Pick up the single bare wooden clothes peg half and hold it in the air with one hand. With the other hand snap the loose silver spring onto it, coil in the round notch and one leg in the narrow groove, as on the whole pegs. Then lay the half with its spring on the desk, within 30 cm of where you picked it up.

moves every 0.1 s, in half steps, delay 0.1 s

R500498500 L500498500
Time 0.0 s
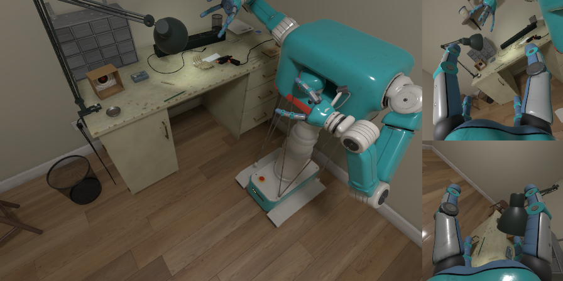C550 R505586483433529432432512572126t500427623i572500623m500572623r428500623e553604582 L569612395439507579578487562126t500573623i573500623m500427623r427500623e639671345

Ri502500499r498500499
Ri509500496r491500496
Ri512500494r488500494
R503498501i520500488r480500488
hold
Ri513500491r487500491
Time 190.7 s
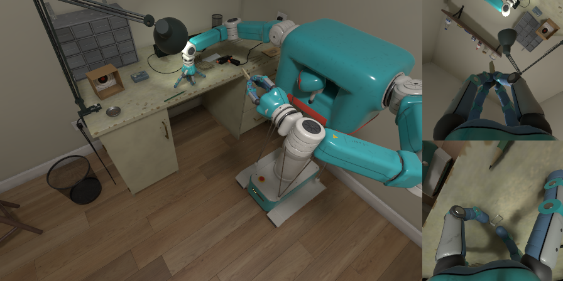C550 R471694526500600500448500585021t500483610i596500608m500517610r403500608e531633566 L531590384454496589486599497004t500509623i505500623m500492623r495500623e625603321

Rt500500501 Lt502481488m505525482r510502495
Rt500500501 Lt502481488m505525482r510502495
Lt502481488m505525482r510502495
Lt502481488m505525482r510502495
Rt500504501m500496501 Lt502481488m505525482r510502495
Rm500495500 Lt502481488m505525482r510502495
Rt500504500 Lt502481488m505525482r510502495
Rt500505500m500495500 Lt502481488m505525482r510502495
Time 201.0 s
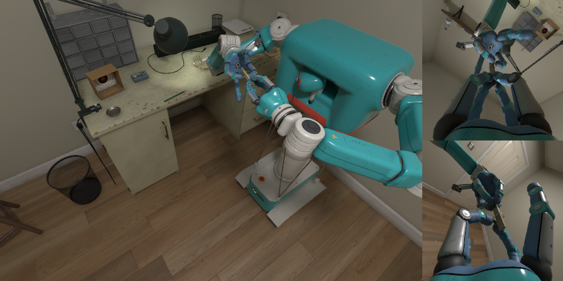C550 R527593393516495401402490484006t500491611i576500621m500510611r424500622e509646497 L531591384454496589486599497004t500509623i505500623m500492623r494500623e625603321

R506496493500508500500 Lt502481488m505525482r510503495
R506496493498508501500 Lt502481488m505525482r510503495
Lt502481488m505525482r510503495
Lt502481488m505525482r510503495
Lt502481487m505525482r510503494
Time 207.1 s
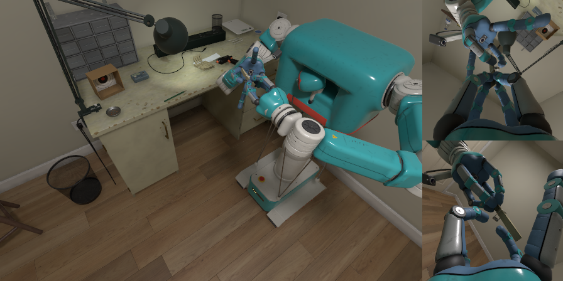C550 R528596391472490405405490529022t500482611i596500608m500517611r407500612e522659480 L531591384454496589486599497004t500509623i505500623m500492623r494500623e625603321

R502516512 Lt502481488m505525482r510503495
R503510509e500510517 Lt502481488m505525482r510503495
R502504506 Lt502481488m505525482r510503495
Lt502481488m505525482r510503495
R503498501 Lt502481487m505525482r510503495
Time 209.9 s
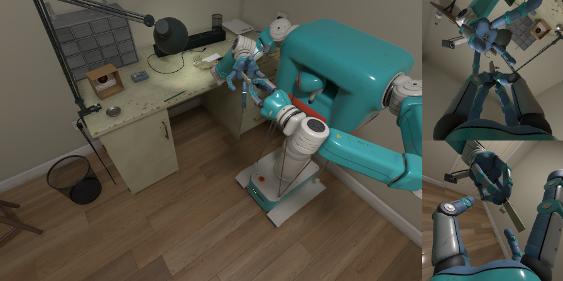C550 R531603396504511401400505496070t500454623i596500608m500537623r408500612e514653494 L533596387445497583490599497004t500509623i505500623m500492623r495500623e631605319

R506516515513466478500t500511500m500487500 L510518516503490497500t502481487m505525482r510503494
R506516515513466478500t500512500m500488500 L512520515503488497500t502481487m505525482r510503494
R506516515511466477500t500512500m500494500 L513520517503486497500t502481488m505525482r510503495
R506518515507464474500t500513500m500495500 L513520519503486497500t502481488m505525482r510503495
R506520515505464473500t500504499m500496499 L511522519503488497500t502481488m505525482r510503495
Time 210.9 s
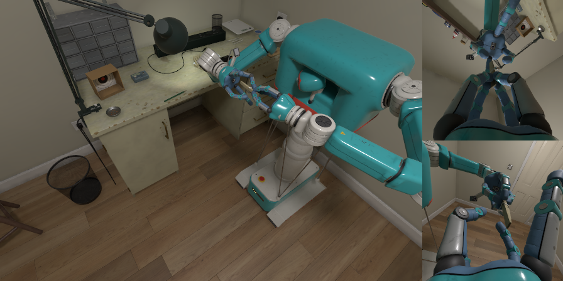C550 R534614404566504425432546442026t500478623i596500609m500517622r408500612e518659495 L538609395427497568497600501004t500509624i505500623m500492623r494500623e636612317

R502522510486468473500 L511522519505486496500t502481487m505525482r510503494
R503524509483468472500r496500497 L511522519505486496500t502481488m505525482r510503495
R505524507481470473500i501500499m500505502 L511522519504488499500t502481488m505525482r510503495
R503522508480472473500 L509522520504488499500t502481488m505525482r510503495
R502520506480472473500r497500497 L509520518503488497500t502481488m505525482r511503495
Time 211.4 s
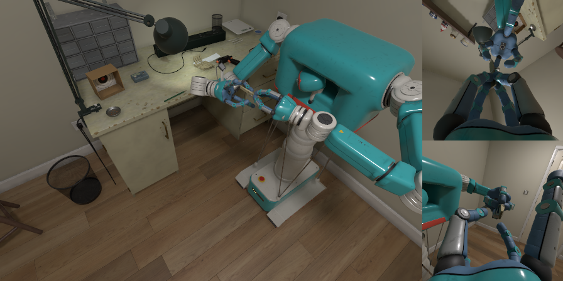C550 R534620407583475450467549420028t500479623i596500608m500520623r407500612e527666487 L541615400419497558499600505004t500509623i505500623m500492623r494500623e635620318

R504520505478472476500r497500497 L508518516503488497500t502481487m505525482r511503495
R505518502477476479500 L508518516504490499500t502481488m505525482r511503495
R503516503477478479500 L508516516504490499500t502481487m505525482r510503494
R503514503477478479500 L505514513501490497500t502481487m505525482r510503494
R503514501478480480500 L505512513501492497500t502481487m505525482r510503494
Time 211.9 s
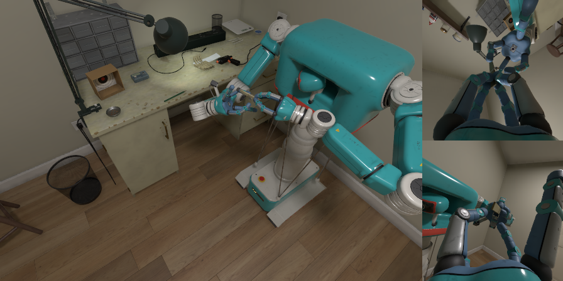C550 R535626409582446483501532405028t500479623i596500609m500521623r407500611e536668474 L543622404412497548501600508004t500509623i505500623m500492623r495500623e632630321

R504512500479484484500 L506510511502494499500t502481488m505525482r510503495
R504510500483486487500 L506508511502494499500t502481488m505525482r510503495
R503506501486488490500 L505506509502494499500t502481488m505525482r510503495
R503506501486490492500e496484484 L505504507502496499500t502481488m505525482r510503495e496510506
R503504501492492495500e485486495 L502502506t502481487m505525482r510503494e497504503
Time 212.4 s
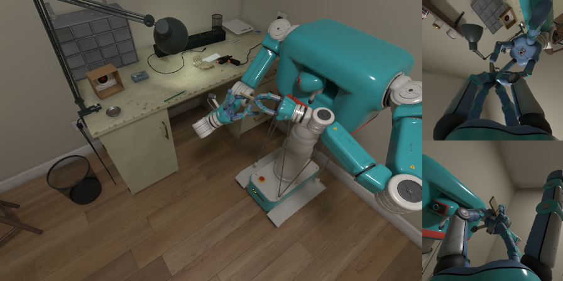C550 R535629410575434504518514403028t500479623i596500609m500521623r407500611e538664466 L544625407410497542501599510004t500509624i505500623m500492623r494500623e630635323

R501500502494496496500e482488502 L501500504t502481487m505525482r510503494e497504503
R501498502 L501500502500498500500t502481487m505525482r510503494e499504503
Lt502481488m505525482r510503495e500502500
Lt502481488m505525482r510503495
Lt502481488m505525482r510503495
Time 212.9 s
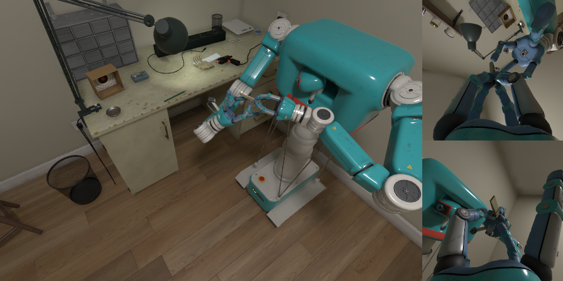C550 R535630410573432509521510403028t500479623i596500609m500521623r407500611e536662466 L544626407409497541502599510004t500509623i505500623m500492623r494500623e630635324

Lt502481488m505525482r511503495
Lt502481487m505525482r511503495
Rt500501500m500498500 Lt502481488m505525482r511503495
R503496501t500504500m500495500 Lt502481487m505525482r510503494
R504494500 Lt502481487m505525482r510503494
R506492500t500504501m500495500 Lt502481487m505525482r510503494
R507492502502500499500t500501500m500497499 Lt502481488m505525482r510503495
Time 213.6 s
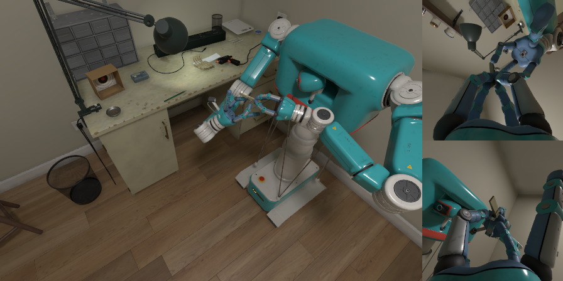C550 R535629410573432509521510403021t500482623i596500609m500517623r407500611e536662466 L544625407409497541502599510004t500509623i505500623m500492623r495500623e630635324

R507490502t500506498i498500502m500490496r498500499 Lt502481488m505525482r510503495
R509488501t500502500i500500499m500499500r497500497 Lt502481488m505525482r510503495
R506490500r497500497 Lt502481488m505525482r511503495
R504494500r498500498 Lt502481487m505525482r511503494
R504494500502502499500 Lt502481487m505525482r510503494
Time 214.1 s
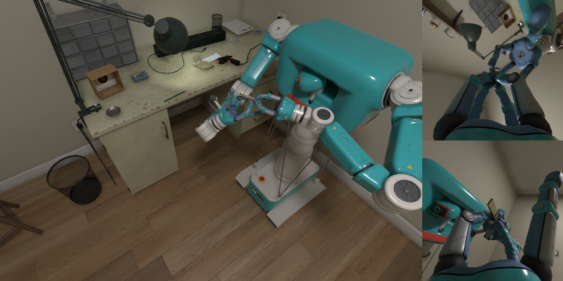C550 R537627409573432508521511403014t500486623i594500611m500513623r404500609e537664467 L544625407409497541502599510004t500509624i505500623m500492623r495500623e630635324

Ri502500498 Lt502481487m505525482r510503494
Ri502500498 Lt502481487m505525482r510503494
R501498502i502500498 Lt502481488m505525482r510503495
Ri502500498 Lt502481488m505525482r510503495
Ri504500496 Lt502481488m505525482r510503495
Lt502481488m505525482r511503495
Lt502481487m505525482r511503494
Rt500502500m500498500 Lt502481487m505525482r511503494
Rt500506500m500495500 Lt502481487m505525482r510503494
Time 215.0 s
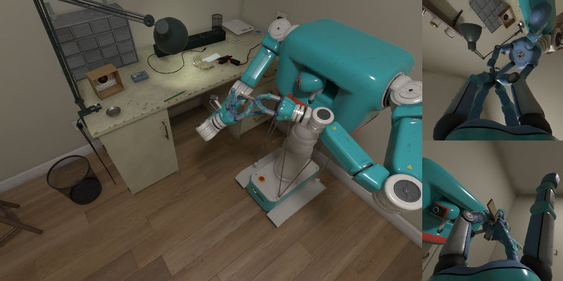C550 R537627409573432507520511403015t500485623i592500612m500514623r404500608e537665468 L544625407409497541502599510004t500509623i505500623m500492623r495500623e630635324

Lt502481487m505525482r510503494
Rt500506500m500495500 Lt502481488m505525482r510503495
Rt500502499m500497499 Lt502481488m505525482r510503495
Rt500506496i503500498m500490494r502500502 Lt502481488m505525482r510503495
Ri501500499r504500504 Lt502481487m505525482r510503494
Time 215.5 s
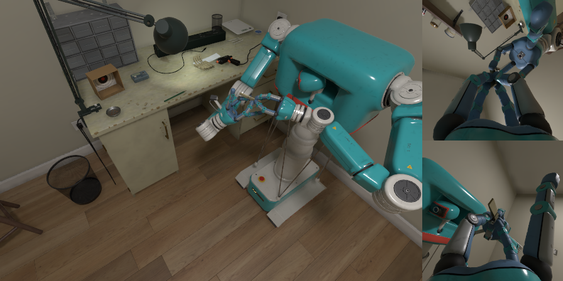C550 R537627409573432507520512403006t500491623i593500612m500511624r404500609e537664468 L544625407409497541501599510004t500509624i505500623m500492623r495500623e630635324

Rt500507497m500489495r505500504 Lt502481487m505525482r510503494
Ri499500501 Lt502479486i481500487m505527480r513503493
Rt500506498i496500503m500491496 Lt502478484i479500484m505529477r516503491
Rt500506497i495500504m500490495r505500504 L503498501500500500500t502476483i476500482m505531474r518503489
Ri495500504r506500504 Lt502476483m505531474r519503488
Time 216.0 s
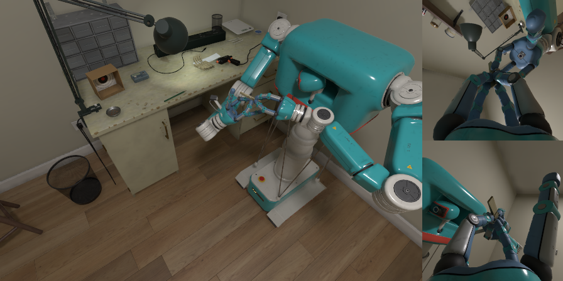C550 R537627409573432507520512403000t500494622i592500613m500508622r409500613e537664468 L544625407409497542501599510004t500509623i505500623m500492623r495500623e630635324

Ri494500504 Lt502476483m505531474r518503488
Ri495500504r506500504 Lt502476483m505531474r518503488
Rr506500503 Lt502476483m505531474r518503489
R503496501499504503500i496500502r506500503 Lt502476483m505531474r518503489
R503496501499510503500i498500501r505500503 Lt502476483m505531474r518503489
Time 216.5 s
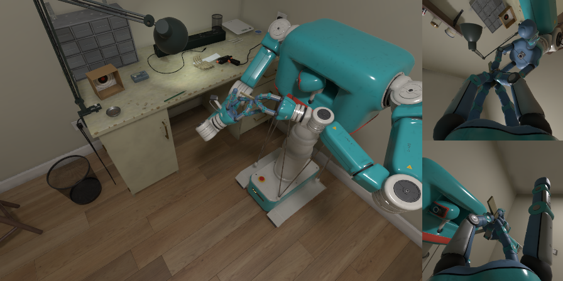C550 R537627409573432506519511402000t500494622i584500618m500507622r419500619e537665468 L544625407409497542501599511004t500509623i505500622m500492623r495500623e630635324

R501496504501520502500r505500503 Lt502476483m505531474r518503489
R501496504501530504500i497500502 Lt502476483m505531474r518503489
R502496506502536506500e500530547 Lt502477483i477500483m505531474r517503489
R504496505502538506500 Lt502481488i483500489m505525482r511503494
R503496503500538504500i499500500 L501498502t502480487i482500487m505526480r512503493
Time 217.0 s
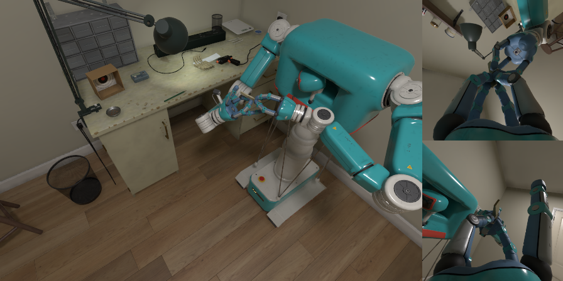C550 R537627410575435485490512401000t500495622i580500620m500507622r424500622e538671478 L544625407409497542501599511004t500509623i505500623m500492623r495500623e630635324

R501496504500536504500 Lt502482488i483500489m505525482r510503495
R501496504501530504500 Lt502481487m505525482r510503494
R503498503501520504500i498500501 Lt502481487m505525482r510503494
R503498501501512502500 Lt502481487m505525482r511503494
Lt502481487m505525482r511503495
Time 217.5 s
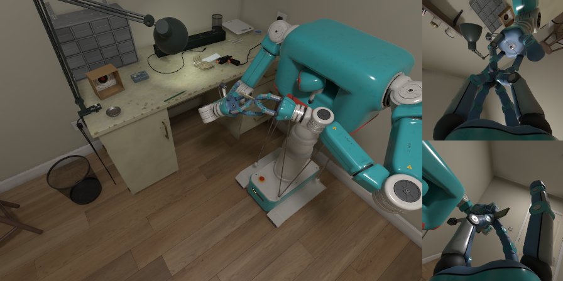C550 R537627410571438467467512406000t500495622i579500621m500507622r424500622e541677485 L544625407409497542501599511004t500509623i505500623m500492623r494500623e630635324

Lt502481487m505525482r511503495
Lt502481487m505525482r511503494
Lt502481487m505525482r511503494
Lt502481487m505525482r511503494
Lt502481487m505525482r511503494
Lt502481487m505525482r511503494
Rt500504498i499500500m500491495 Lt502481487m505525482r511503494
Rt500502499m500496498 Lt502481487m505525482r511503494
Rt500499500i501500500m500501500 Lt502481487m505525482r511503494
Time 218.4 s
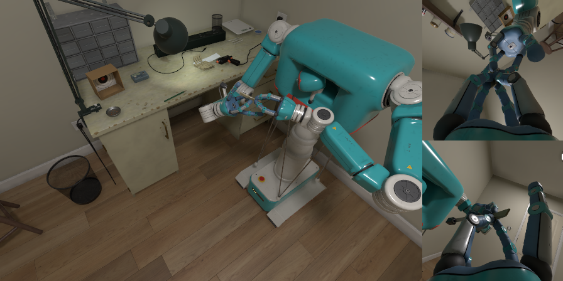C550 R537627410571438467467512407000t500495622i577500622m500507623r424500622e541677485 L544625407409497541501599510004t500509623i505500623m500492623r494500623e630635324

Rt500498500i501500500m500502500 Lt502481487m505525482r511503494
Rt500497500m500503500 Lt502481487m505525482r511503494
Rt500496500m500503500 Lt502481487m505525482r511503494
Lt502481487m505525482r511503494
Lt502481487m505525482r511503494
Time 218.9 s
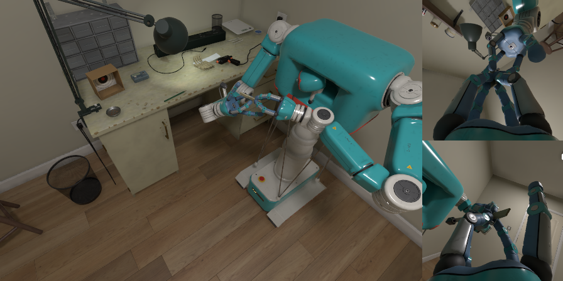C550 R537627410571438466466512407008t500490622i578500621m500511623r424500622e541677485 L544625407409497542501599511004t500509623i505500623m500492623r494500623e630635324

Rt500498500i505500497r494500497 Lt502481487m505525482r511503494
Rt500498501i509500494m500501500r489500494 Lt502481487m505525482r511503494
Rt500498501i510500494m500501500r488500493 Lt502481487m505525482r510503494
R502498499500496500500t500498501i511500493r490500493 Lt502481487m505525482r510503494
R502502499499490498500i511500492m500501500r493500494 Lt502481487m505525482r511503494
R501504497499486498500i507500494r493500494 Lt502481488m505525482r511503495
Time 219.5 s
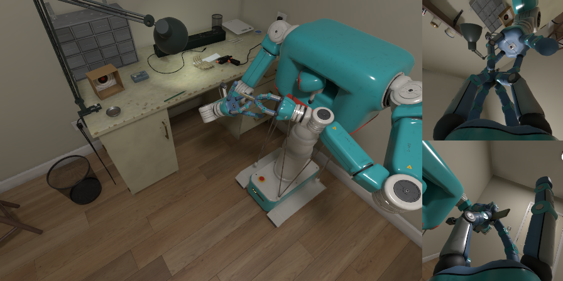C550 R537627410571438467468512406011t500488623i588500615m500512623r413500616e541676485 L544625407409497542501599510004t500509623i505500623m500492623r494500623e630635324

R501502497499486498500i505500496r493500494 Lt502481488m505525482r511503495
R502500499499490498500r495500496 Lt502481487m505525482r511503494
Ri502500498 Lt502481487m505525482r511503494
Rr498500499 Lt502481487m505525482r511503494
Lt502481487m505525482r510503494
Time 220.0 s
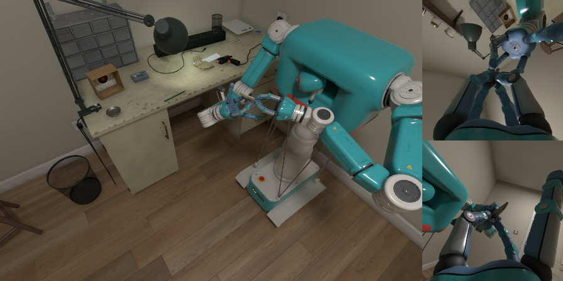C550 R537628409573436475477512403013t500487623i596500609m500513623r405500609e540675482 L544625407409497542501599510004t500509623i505500623m500492623r494500623e630635324

Lt502481487m505525482r510503494
Lt502481487m505525482r511503494
Lt502481488m505525482r511503495
Lt502481488m505525482r511503495
Rt500501500m500499500 Lt502481487m505525482r511503494
R502498499t500505500m500495500 Lt502481487m505525482r511503494
Lt502481487m505525482r511503494
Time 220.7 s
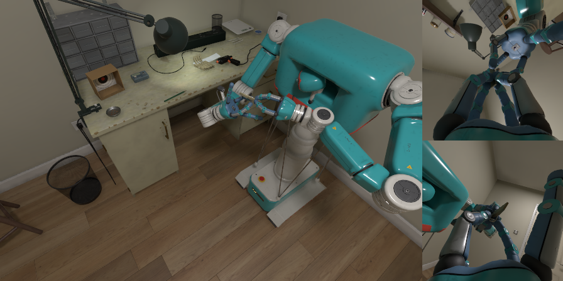C550 R537628409573436474477512404011t500488623i596500608m500512623r404500608e540675482 L544625407409497542501599510004t500509623i505500623m500492623r494500623e630635324

Rt500505500m500495500 Lt502481487m505525482r510503494
R501498502t500505500m500495500 Lt502481487m505525482r510503494
Rt500501499m500498499 Lt502481487m505525482r511503494
Rt500504497i498500502m500493496r501500501 Lt502481488m505525482r511503495
Ri495500504m500492495r504500503 Lt502481488m505525482r511503495
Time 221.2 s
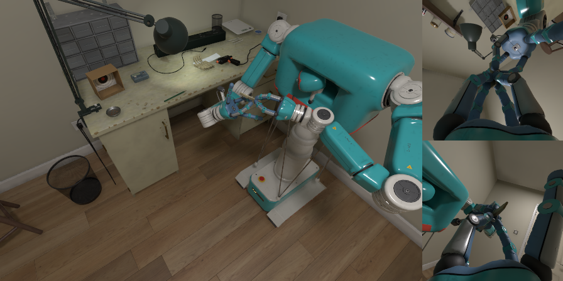C550 R537629409573436475477512403004t500492624i596500608m500509624r404500608e540675482 L544625407409497542501599510004t500509623i505500623m500492623r494500623e630635324

Rt500506497r505500504 Lt502481488m505525482r511503495
Ri495500504r505500504 Lt502481487m505525482r511503494
Ri495500504m500494497r505500504 Lt502481487m505525482r511503494
Rt500505498i495500504r505500504 Lt502481487m505525482r511503494
Ri494500504r505500504 Lt502481487m505525482r511503494
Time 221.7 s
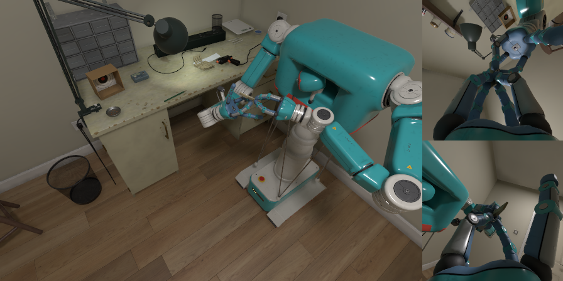C550 R537629409573436475477512403002t500492623i590500614m500508623r410500614e540675482 L544625407409497542501599510004t500509623i505500623m500492623r495500623e630635324

Lt502481487m505525482r511503494
Ri496500502r501500501 Lt502481487m505525482r511503494
Ri497500502r499500499 Lt502481487m505525482r511503494
Lt502481487m505525482r511503494
Lt502481487m505525482r511503494
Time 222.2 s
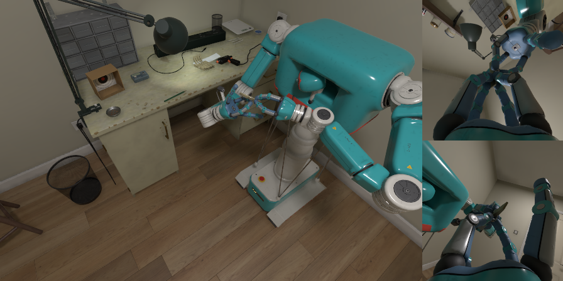C550 R537629409573436475477512403002t500492623i584500618m500508623r413500616e540675482 L544625407409497542501599510004t500509623i505500623m500492623r494500623e630635324

Lt502481487m505525482r511503494
Lt502481487m505525482r511503494
Lt502481487m505525482r511503494
Lt502481487m505525482r511503494
Lt502481487m505525482r511503494
R501496502 Lt502481487m505525482r511503494
R499496503 Lt502481487m505525482r511503494
R497496503 Lt502481487m505525482r511503494
Lt502481487m505525482r511503494
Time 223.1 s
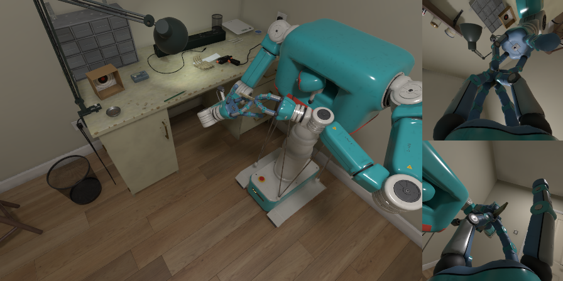C550 R537628410573436475477512403002t500492623i583500618m500508623r415500618e540674482 L544625407409497542501599510004t500509623i505500623m500492623r494500623e630635324

Lt502481487m505525482r511503494
Lt502481487m505525482r511503494
Lt502481487m505525482r511503494
Lt502481487m505525482r511503494
Lt502481487m505525482r511503494
Lt502481487m505525482r511503494
Lt502481487m505525482r511503494
Lt502481487m505525482r511503494
R501496502500496500500 Lt502481487m505525482r511503494
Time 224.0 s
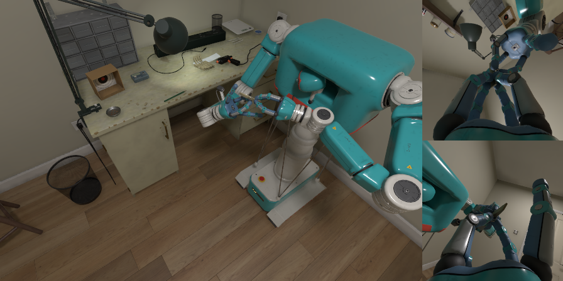C550 R537628410573436475477512403002t500492623i583500618m500508623r415500618e540674482 L544625407409497541501599510004t500509623i505500623m500492623r494500623e630635324

R499496503500492500500 Lt502481487m505525482r511503494
R498498501499488498500 Lt502481487m505525482r511503494
R499498503499488498500 Lt502481487m505525482r511503494
R499496503500492500500 Lt502481487m505525482r511503494
R501498502500496500500 Lt502481487m505525482r511503494
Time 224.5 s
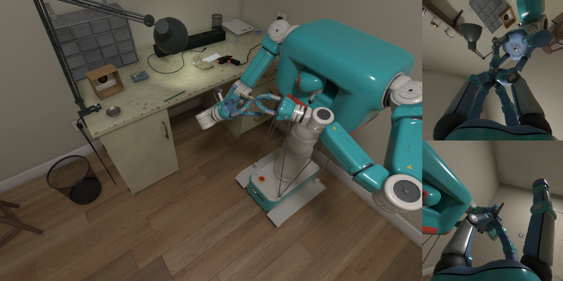C550 R536628410574436481486512402002t500492623i583500618m500508623r415500618e538672479 L544625407409497542501599511004t500509623i505500623m500492623r494500623e630635324

Lt502481487m505525482r511503494
Rt500506497m500495498 Lt502481487m505525482r511503494
Lt502481487m505525482r510503494
Lt502481487m505525482r510503494
Lt502481487m505525482r511503494
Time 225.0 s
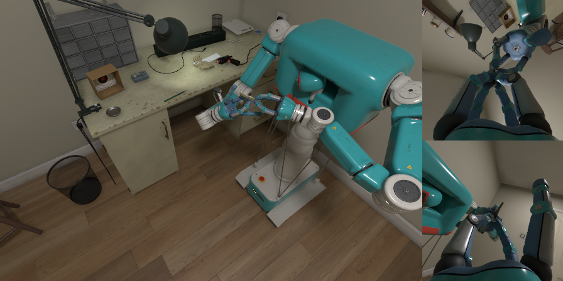C550 R536628410574435482486512402002t500494623i583500618m500508624r415500617e538672479 L544625407409497542501599510004t500509623i505500623m500492623r494500623e630635324

Rt500504497m500493496 Lt502481487m505525482r511503494
Lt502481488m505525482r511503495
R503496501512496498500 Lt502481488m505525482r511503495
R503496503528492494500e507514519 Lt502481488m505525482r511503495
R502498506528492494500 Lt502481487m505525482r511503494
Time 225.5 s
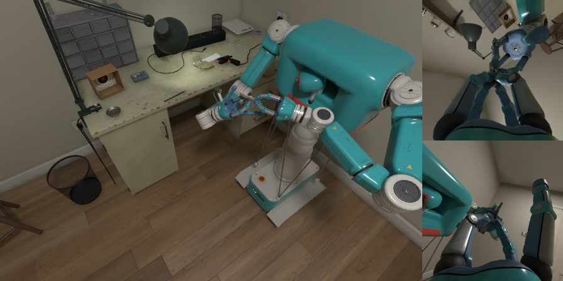C550 R536628410573436477490522403001t500493622i583500618m500508623r415500617e539674481 L544625407409497542501599511004t500509623i505500623m500492623r495500623e630635324

R503498503515496499500 Lt502481487m505525482r511503494
R503496501508498504500 Lt502481487m505525482r511503494
R503496501504498505500 Lt502481487m505525482r510503494
R503498501503500503500 Lt502481487m505525482r510503494
Lt502481487m505525482r510503494
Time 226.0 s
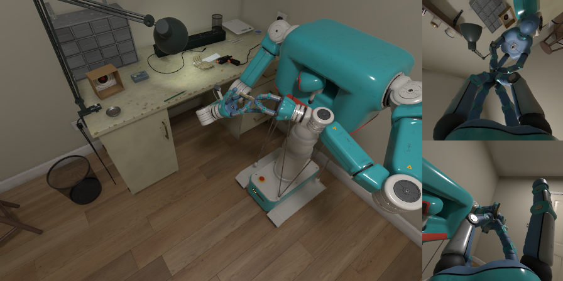C550 R536628410575439474492531405001t500493622i583500618m500508623r415500617e538674483 L544625407409497542501599510004t500509623i505500623m500492623r494500623e630635324

Lt502481487m505525482r511503494
Lt502481488m505525482r511503495
Lt502481488m505525482r511503495
Lt502481488m505525482r511503495
Lt502481487m505525482r511503494
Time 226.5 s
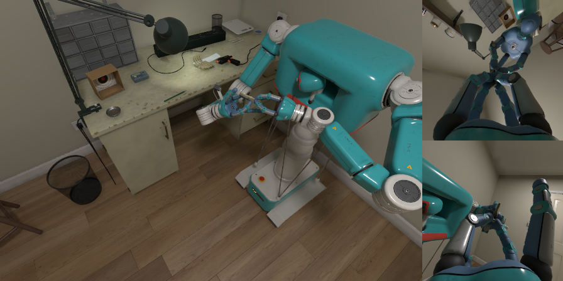C550 R536628410574439473491531405001t500493622i583500618m500508623r414500617e538674484 L544625407409497542501599510004t500509623i505500623m500492623r495500623e630635324

Lt502481487m505525482r511503494
Lt502481487m505525482r511503494
R500496500501500504500 Lt502481487m505525482r510503494
R500496500505498509500 Lt502481487m505525482r510503494
R503496501506498511500 Lt502481487m505525482r510503494
R503496501506498511500 Lt502481488m505525482r511503495
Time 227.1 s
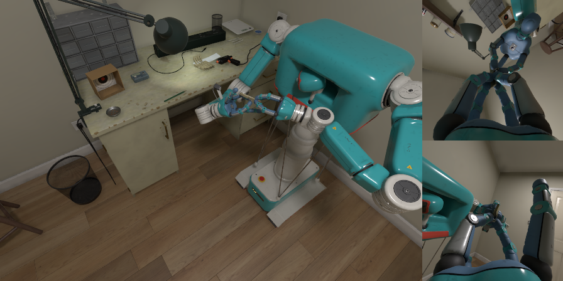C550 R536628410577443472491533406001t500493622i583500618m500508623r414500617e536673484 L544625407409497542501599510004t500509623i505500623m500492623r494500623e630635324

Lt502481488m505525482r511503495
Lt502481488m505525482r511503495
Lt502481487m505525482r511503494
Lt502481487m505525482r511503494
Lt502481487m505525482r511503494
Lt502481487m505525482r510503494
Lt502481487m505525482r510503494
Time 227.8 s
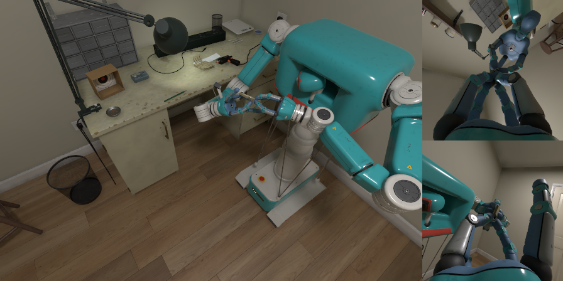C550 R537628410579446472490535407001t500493622i583500618m500508623r414500617e535672484 L544625407409497542501599510004t500509623i505500623m500492623r495500623e630635324

Lt502481487m505525482r510503494
Rt500504498m500495498r497500498 Lt502481488m505525482r511503495
Rt500502499m500498499r499500499 Lt502481488i483500488m505525482r511503495
Rt500499500m500501500r501500500 Lt502481488m505525482r511503495
Rt500498500m500502500r501500501 Lt502481488m505525482r511503494
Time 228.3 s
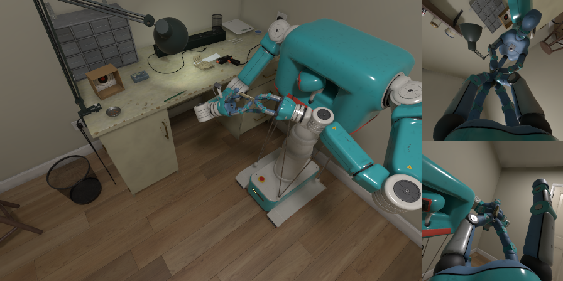C550 R537628410579446472490535407002t500493623i583500618m500508623r413500616e535672484 L544625407409497542501599510004t500509623i505500623m500492623r495500623e630635324

Rt500497500m500503500 Lt502481487m505525482r511503494
Rt500497500m500503500 Lt502481487m505525482r511503494
Rt500497500i502500499m500503500r499500499 Lt502481487m505525482r510503494
Ri508500495r495500496 Lt502481487m505525482r510503494
Rt500498500i510500493r493500495 Lt502481488m505525482r510503495
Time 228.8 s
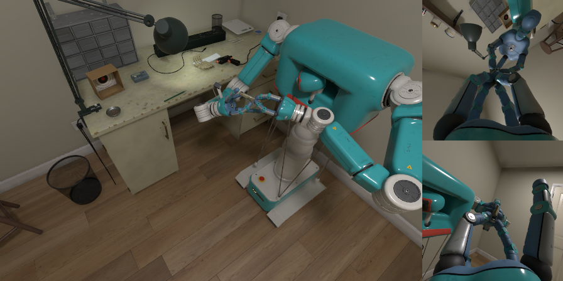C550 R537628410579446472490535407009t500489623i583500618m500511623r414500617e535672484 L544625407409497542501599510004t500509623i505500623m500492623r494500623e630635324

Ri509500493m500501500r492500494 Lt502481488m505525482r511503495
Rr494500495 Lt502481488m505525482r511503495
R501496502491504499500 Lt502481488m505525482r511503495
R501494502478512498500r498500498 Lt502481488m505525482r511503495
R502494499471516496500r498500498 Lt502481487m505525482r511503494
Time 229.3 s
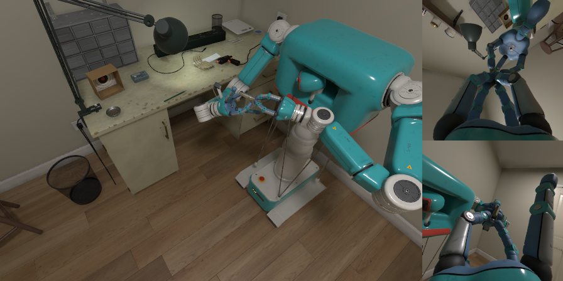C550 R536628410579445472489532406012t500487623i591500613m500513623r406500610e535672484 L544625407409497542501599510004t500509623i505500623m500492623r495500623e630635324

R502494499470516494500r497500497 Lt502481487m505525482r511503494
R502494499479512495500 Lt502481487m505525482r510503494
R501496502490506497500 Lt502481487m505525482r510503494
Lt502481488m505525482r510503495
Rr497500497 Lt502481488m505525482r511503495
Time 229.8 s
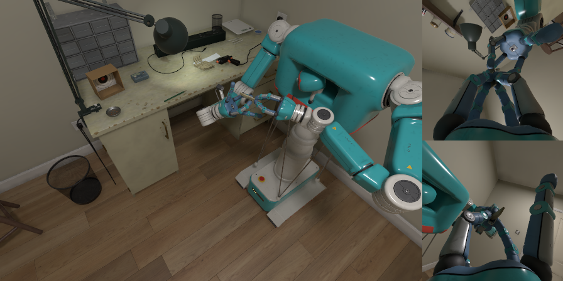C550 R536627410573436475479513403012t500487623i591500613m500513623r406500610e540675481 L544625407409497542501599510004t500509623i505500623m500492623r494500623e630635324

Lt502481488m505525482r511503495
Lt502481488m505525482r511503495
Lt502481488m505525482r511503494
Lt502481487m505525482r511503494
Rt500501500i505500495m500498500r498500498 Lt502481487m505525482r511503494
Rt500504500m500495500 Lt502481487m505525482r510503494
Lt502481487m505525482r510503494
Rt500504501m500495500 Lt502481488m505525482r510503495
R503498501500502500500t500504501m500494500 Lt502481488m505525482r511503495
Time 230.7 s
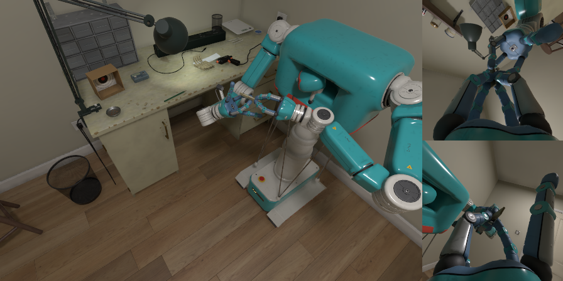C550 R536627410573437475479513403005t500490623i592500612m500509623r406500611e540674481 L544625407409497542501599510004t500509623i505500622m500492623r494500623e630635324

Rt500505500m500494500 Lt502481488i483500489m505525482r511503495
Rt500502498m500497498 Lt502481488m505525482r511503495
R502496499t500507495i503500498m500490493r499500499 Lt502481487m505525482r511503494
Rt500511492i499500500m500483487r501500501 Lt502481487m505525482r510503494
Rt500513492i497500503m500481487r504500503 Lt502481487m505525482r511503494
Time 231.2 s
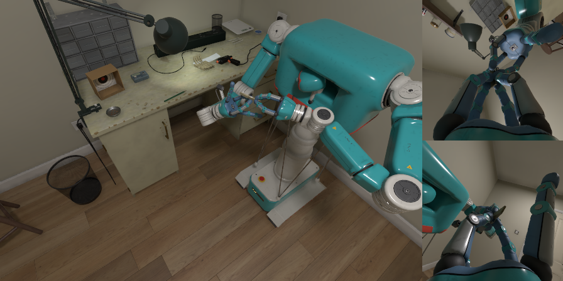C550 R537627410573437475478513403000t500493623i593500611m500506623r407500611e541675481 L544625407409497542501599511004t500509623i505500623m500492623r495500623e630635324

Rt500507496i495500504m500489493r506500504 Lt502481487m505525482r510503494
Rt500505497i495500504m500491495r506500504 Lt502481487m505525482r511503494
Ri495500504r506500504 Lt502481487m505525482r511503494
Ri495500504r506500504 Lt502481487m505525482r511503494
Rr506500503 Lt502481487m505525482r511503494
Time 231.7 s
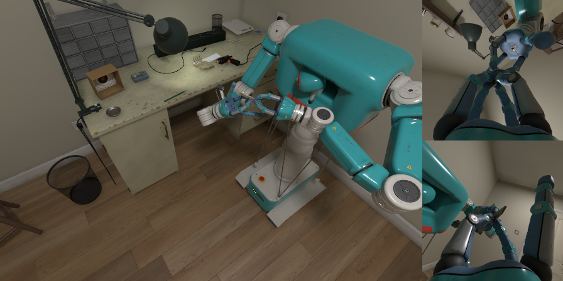C550 R537627410573436475478513403000t500493622i587500616m500506623r414500617e541675481 L544625407409497542501599511004t500509623i505500623m500492623r494500623e629635324

Ri498500501r506500503 Lt502481488m505525482r511503495
Lt502481488m505525482r511503495
Ri499500500r505500503 Lt502481487m505525482r511503494
Ri497500502 Lt502481487m505525482r511503494
Ri496500502 Lt502481487m505525482r511504494
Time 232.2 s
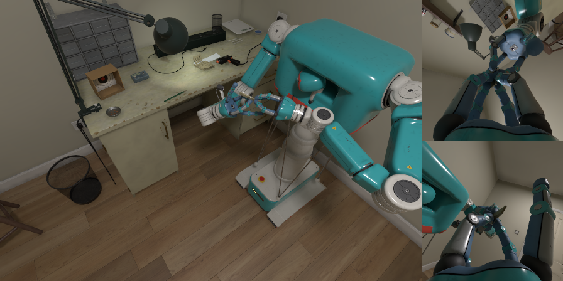C550 R537627410573436475478513403000t500493622i584500618m500506623r422500621e541675481 L544625407409497542501599511004t500509623i505500623m500492623r495500623e629635324

Lt502481487m505525482r511504494
Lt502481487m505525482r511504494
R501496502498504501500i497500501r499500499 Lt502481487m505525482r511504494
R501496504499512503500 Lt502481487m505525482r511504494
R503498503500522500500i497500502r500500499 Lt502481487m505525482r511504494
R504498505499532496500 Lt502481487m505525482r510504494
